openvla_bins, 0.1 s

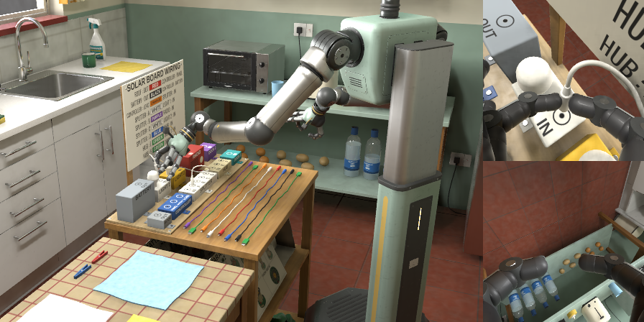R 267 -117 2464, -27 57 78, -81 -57 14, 27, tips 0 -24 129, 23 103 129, 0 21 131, -23 103 129. L -310 20 2159, -67 72 -15, -52 -32 79, 5, tips 0 14 130, 23 -77 145, 0 -9 132, -23 -79 145. Base. Camera 947, 1 -93 -37

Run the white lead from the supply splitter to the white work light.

128 128 128 128 128 128 54 128 128 128 128 128 128 128 128 128 128 128 128 128 130 129 130 118 121 0 128 128 128 128 128 128 128 128 128 128 128 128 128 128 128
